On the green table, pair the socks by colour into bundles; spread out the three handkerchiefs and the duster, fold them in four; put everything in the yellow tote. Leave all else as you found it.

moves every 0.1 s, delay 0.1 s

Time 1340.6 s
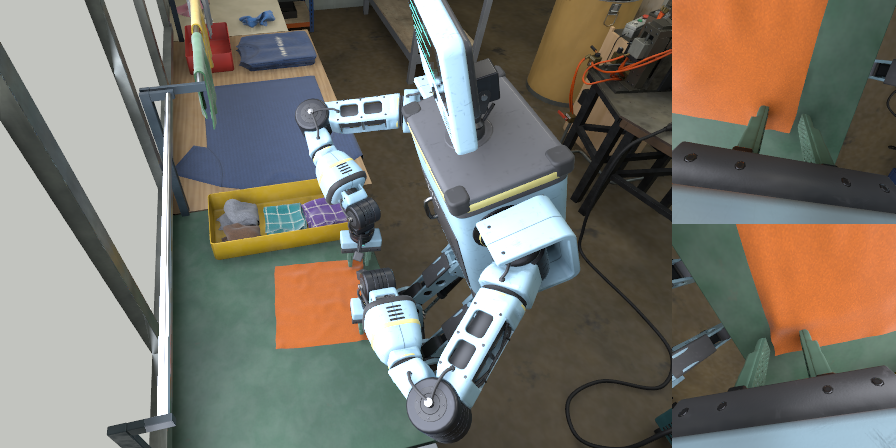C549 R523772450500600500401500489039e489691514 L528772394500600500600500510038e551708321

R500503500500500500494 L500503500500500500495
R499502500 L499502500
R497502500500500500492 L498502499500500500493
R497502500 L497502499
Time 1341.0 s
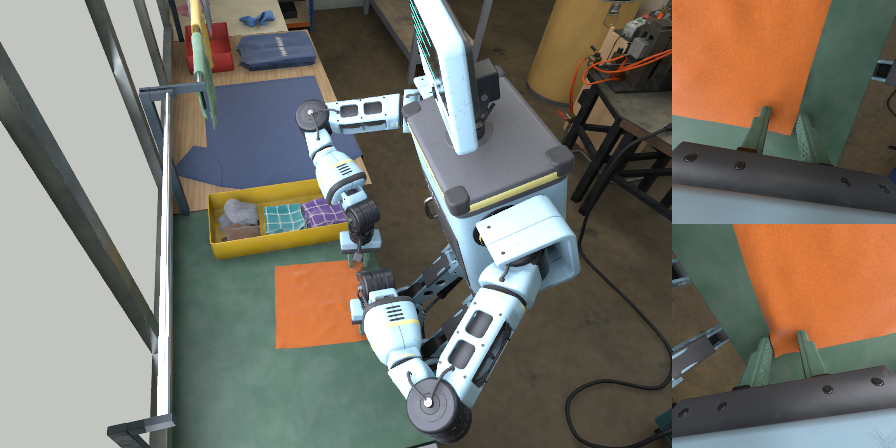C549 R523773450500600500401500489028e489692513 L528773394500600500600500510029e551709321

R496503500500500500495 L497502499500500500494
R496502500 L496503500
R496502500500500500495 L496502500500500500496
R496502499 L496502499
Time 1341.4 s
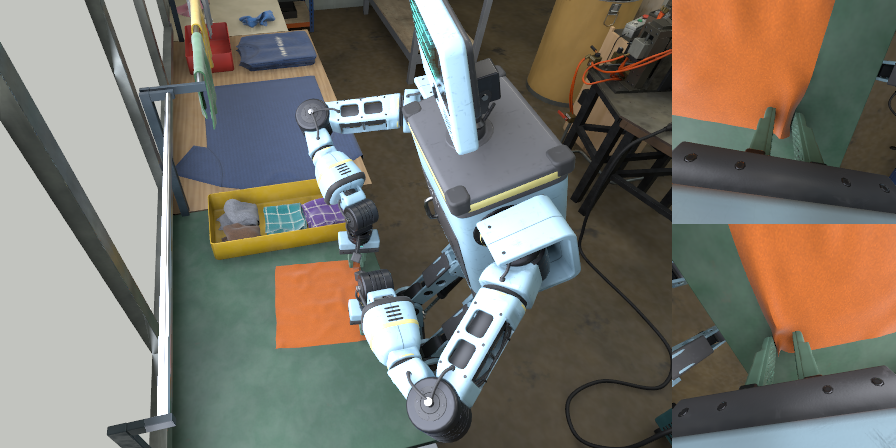C549 R521773449500600500401500489018e489691514 L527773394499600500600501510018e551708321

R496502500500500500496 L496502499500500499495
R496502500 L496502499
R496502500500501500493 L497502500500500500494
R495502500500501500493 L496502500500500500494
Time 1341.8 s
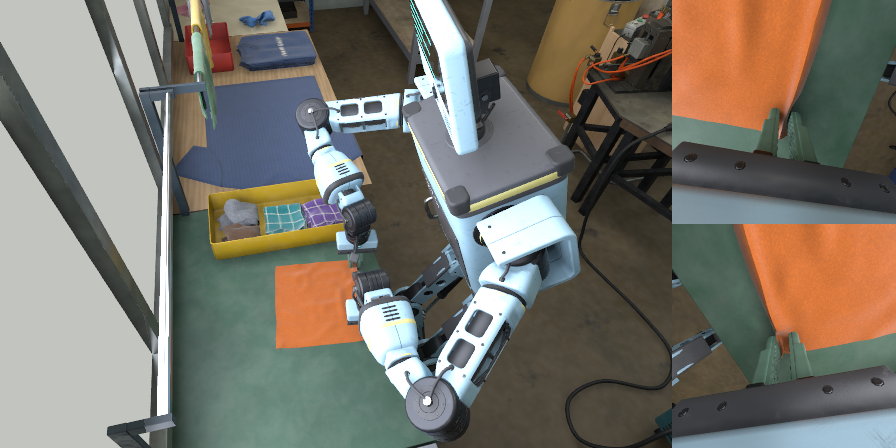C549 R520773449500600500401500489014e489691514 L526773394500600500600500510013e550708321

R496502500 L497502500500500500495
R497502500
hold
hold
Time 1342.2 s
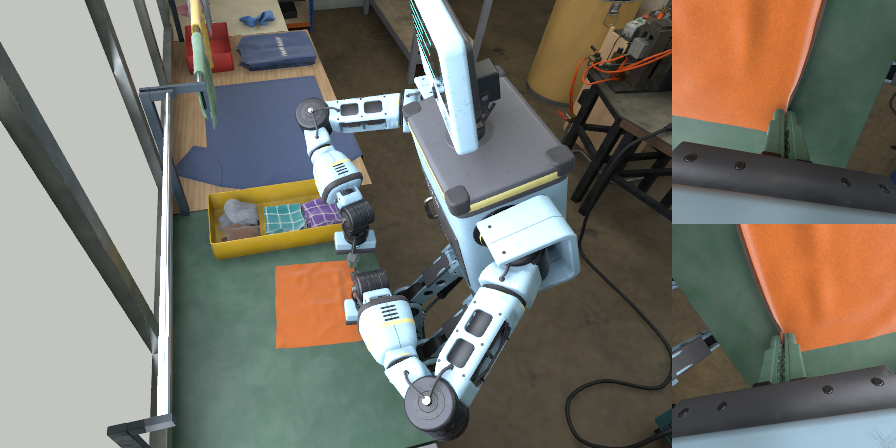C549 R519773449500600500401500490005e489691515 L525773394500600500600500510002e550708321

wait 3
R498498500 L498497499
R497493500 L497492499
R495486499500500500495 L495486500
R494482499 L494481500
